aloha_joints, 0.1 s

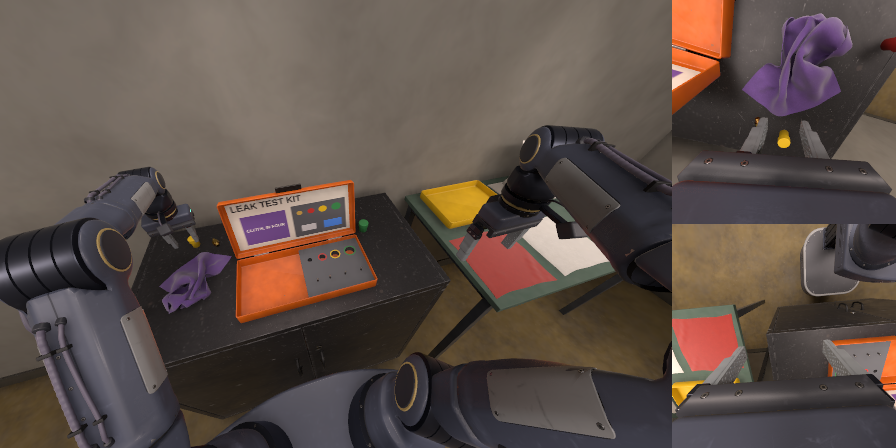R joints 30 -16 2 98 -17 88 -29, 255 -423 270, 0 0 -100, 0 100 0, 110. L joints -11 45 -27 59 -2 71 4, 617 294 128, 9 3 -100, -21 98 1, 46. Torso joints 533. Base. Camera 51 -23 649, 68 -20 -70, -28 -96 0
[-0.191, 0.782, -0.479, 1.031, -0.036, 1.233, 0.062, 0.42, 0.529, -0.272, 0.031, 1.709, -0.297, 1.534, -0.513, 1.00, 0.533, 0.000, 0.000, 0.000]

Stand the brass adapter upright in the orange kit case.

[-0.244, 0.896, -0.519, 0.954, -0.018, 1.143, 0.304, 0.42, 0.529, -0.272, 0.031, 1.709, -0.297, 1.535, -0.513, 1.00, 0.533, 0.000, 0.000, 0.000]
